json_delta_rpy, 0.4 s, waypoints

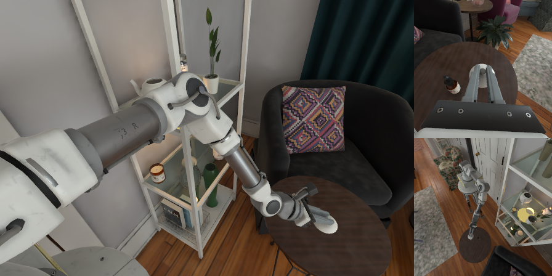R 577 -335 728, 51 -69 -51, -81 -58 -2, 15. Camera 113 -212 1304, 67 43 -61, 52 -85 -4

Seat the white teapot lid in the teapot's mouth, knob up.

{"arm": {"position": {"x": -50.3, "y": 133.0, "z": 58.4}, "rotation": {"roll": -0.5, "pitch": -0.6, "yaw": 6.9}, "grip": 0.00}}
